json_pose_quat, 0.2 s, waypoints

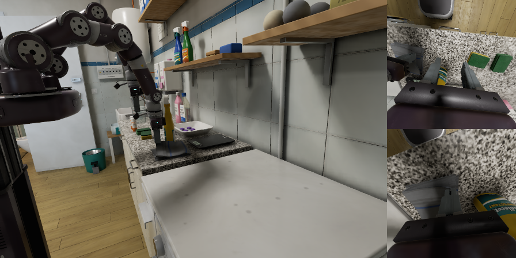R 452 63 73, 2 12 -99, 13 98 12, 3. L 399 247 214, -1 -5 -100, 9 99 -5, 50. Camera 233 -906 357, 38 89 -24, 91 -41 -6
{"right": {"position": [0.452, 0.063, 0.073], "rotation": [0.005, 0.064, 0.996, 0.060], "gripper": 0.003}, "left": {"position": [0.399, 0.247, 0.214], "rotation": [0.002, -0.046, -0.999, 0.024], "gripper": 0.050}}

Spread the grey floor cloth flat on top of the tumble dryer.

{"right": {"position": [0.454, 0.059, 0.081], "rotation": [0.003, 0.065, 0.994, 0.083], "gripper": 0.000}, "left": {"position": [0.421, 0.220, 0.195], "rotation": [0.002, -0.057, -0.998, 0.033]}}
